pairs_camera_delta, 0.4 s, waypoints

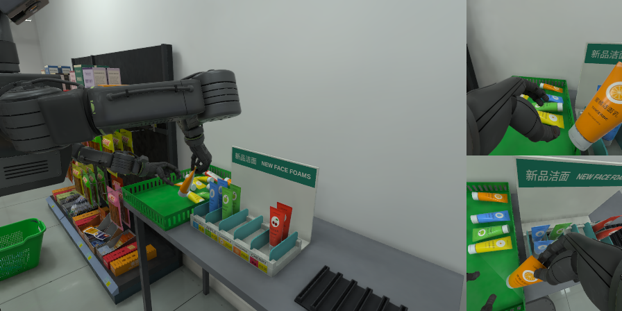R -135 49 911, -47 74 47, 88 44 20, 3, tips 13 31 105, 19 47 105, 5 46 106, -8 34 48, -18 34 43. L -229 93 1000, 72 67 16, -26 48 -84, 45, tips 13 -11 104, 20 -68 106, 5 -68 106, -8 -34 52, -18 -33 48. Base. Camera 535, 1 -96 -28

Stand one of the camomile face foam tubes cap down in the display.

R: position x=+66 y=+9 z=-47 rotation rx=-0.6 ry=-10.2 rz=-14.9 grip=-3 thumb thumb_x=+2 thumb_y=+17 thumb_z=-6 index index_x=-1 index_y=-7 index_z=-3 middle middle_x=-1 middle_y=-10 middle_z=-5 ring ring_x=-1 ring_y=+1 ring_z=-1 little little_x=+0 little_y=+1 little_z=-1 | L: position x=+18 y=+12 z=+50 rotation rx=+5.1 ry=+0.2 rz=+19.8 grip=-1 thumb thumb_x=+0 thumb_y=+1 thumb_z=+0 index index_x=+0 index_y=+0 index_z=-1 middle middle_x=+0 middle_y=-1 middle_z=-1 ring ring_x=+0 ring_y=+0 ring_z=+3 little little_x=+0 little_y=+0 little_z=+2 | base forward=+0 left=+0 turn_left=+0.0
